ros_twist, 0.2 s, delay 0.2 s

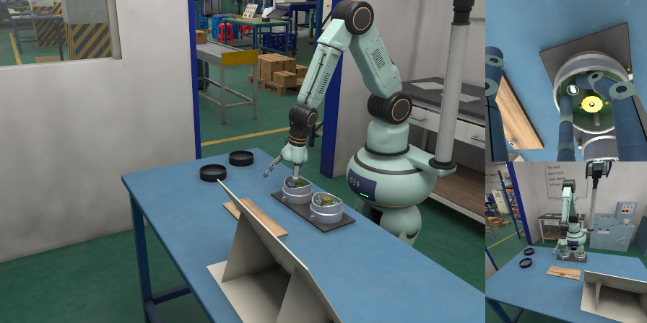R 384 -60 72, 11 -12 -99, -67 72 -17, 70, tips 0 -86 146, 19 11 147, -18 11 147. Base. Camera 1201 1089 749, -44 -81 -39, -88 48 0

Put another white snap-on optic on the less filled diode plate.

twist: {linear: {x: 0.071, y: 0.050, z: 0.058}, angular: {x: 0.00, y: -0.01, z: -0.44}}
gripper: {position: 0.071}
thumb: {thumb_x: 0.000, thumb_y: -0.005, thumb_z: 0.000}
index: {index_x: 0.000, index_y: 0.000, index_z: 0.000}
middle: {middle_x: 0.000, middle_y: 0.000, middle_z: 0.000}
cmd_vel: {linear: {x: 0.000, y: 0.000}, angular: {z: 0.00}}
